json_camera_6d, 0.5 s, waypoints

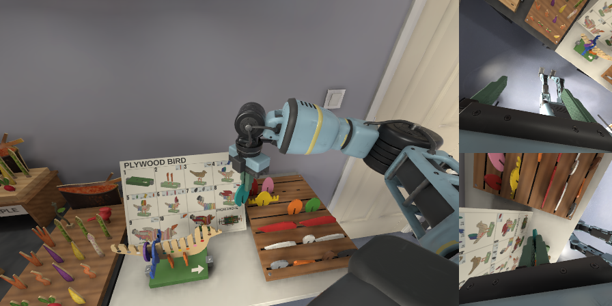R 51 97 546, 0 84 54, 64 41 -64, 5. L -401 112 85, 0 85 53, 88 -25 41, 110. Base. Head -28 32. Camera 601, 0 -85 -53
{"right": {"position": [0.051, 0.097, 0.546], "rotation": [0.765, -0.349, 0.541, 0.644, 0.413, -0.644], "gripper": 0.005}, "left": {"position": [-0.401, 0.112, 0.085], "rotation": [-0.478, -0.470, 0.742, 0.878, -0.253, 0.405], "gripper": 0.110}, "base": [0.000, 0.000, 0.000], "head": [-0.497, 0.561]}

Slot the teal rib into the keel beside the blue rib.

{"right": {"position": [-0.067, 0.098, 0.482], "rotation": [0.334, -0.511, 0.792, 0.943, 0.183, -0.280], "gripper": 0.000}, "left": {"position": [-0.401, 0.112, 0.085], "rotation": [-0.478, -0.470, 0.742, 0.878, -0.254, 0.405], "gripper": 0.110}, "base": [0.000, 0.000, 0.000], "head": [-0.496, 0.561]}
